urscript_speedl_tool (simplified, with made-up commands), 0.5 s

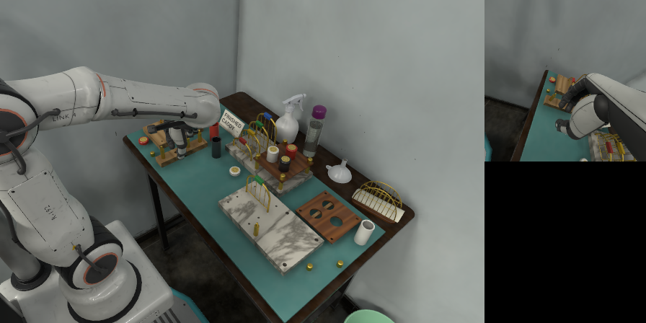R -166 666 752, -6 100 6, -42 -8 91, 29, tips 21 42 177, 34 91 178, 9 92 177, -14 57 94, -30 55 84. Base. Camera 808, 3 69 73, 100 -5 0

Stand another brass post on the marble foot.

speedl(in_tool([0.057, 0.150, 0.039, 0.01, 0.02, -0.12]), a=5)
rq_move(201)
set_thumb([0.000, 0.000, 0.000])
set_index([0.000, 0.000, 0.000])
set_middle([0.000, 0.000, 0.000])
set_ring([0.000, 0.000, 0.000])
set_little([0.000, 0.000, 0.000])
set_base([0.000, 0.000, 0.000])
